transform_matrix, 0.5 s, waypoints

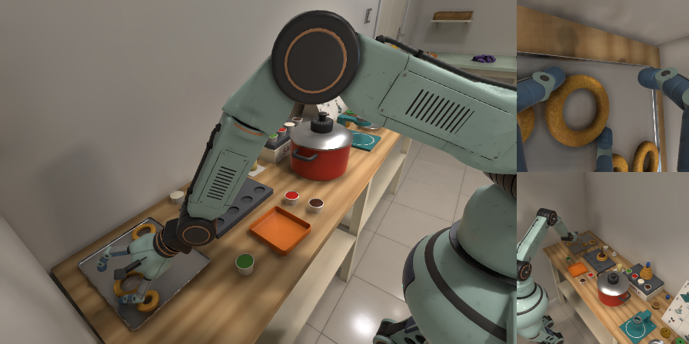R 597 414 36, 60 50 -62, 79 -49 36, 81, tips 0 -49 147, 40 23 146, -43 27 146. Base. Camera 114 500 545, 53 -64 -55, -79 -61 -5
matrix: 0.122 0.792 0.598 0.597 0.712 -0.490 0.503 0.414 0.692 0.365 -0.623 0.036; gripper: 0.081; thumb: 0.000 -0.049 0.147; index: 0.040 0.023 0.146; middle: -0.043 0.027 0.146
base: 0.000 0.000 0.000

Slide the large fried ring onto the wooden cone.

matrix: 0.122 0.792 0.598 0.598 0.712 -0.489 0.503 0.413 0.691 0.365 -0.624 0.033; gripper: 0.058; thumb: 0.000 -0.041 0.146; index: 0.032 0.018 0.146; middle: -0.036 0.019 0.146
